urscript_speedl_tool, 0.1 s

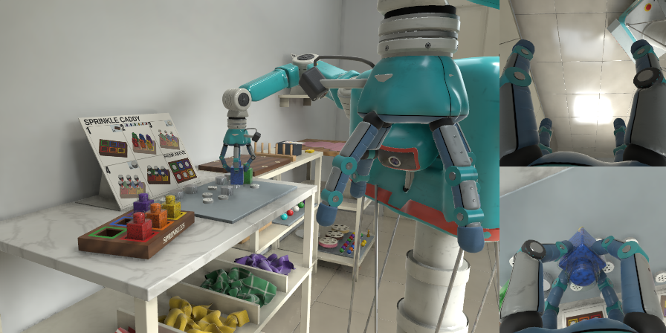R -37 226 1181, 1 100 0, -100 1 3, 36, tips 0 -24 122, 24 0 122, 0 25 122, -25 0 122. L 135 95 323, 0 100 0, -27 0 96, 126, tips 0 73 123, 73 0 123, 0 -73 123, -73 0 123. Base. Camera 335, 0 18 98, 100 -1 0

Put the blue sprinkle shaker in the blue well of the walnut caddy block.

speedl(in_tool([0.230, 0.095, -0.001, 0.03, -0.01, 0.35]), a=5) # right
rq_move(212) # right
set_thumb([0.000, 0.000, 0.000]) # right
set_index([0.000, 0.000, 0.000]) # right
set_middle([0.000, 0.000, 0.000]) # right
set_ring([0.000, 0.000, 0.000]) # right
speedl(in_tool([0.000, 0.000, 0.000, 0.00, 0.00, 0.00]), a=5) # left
rq_move(0) # left
set_thumb([0.000, 0.000, 0.000]) # left
set_index([0.000, 0.000, 0.000]) # left
set_middle([0.000, 0.000, 0.000]) # left
set_ring([0.000, 0.000, 0.000]) # left
set_base([0.000, 0.000, 0.00])
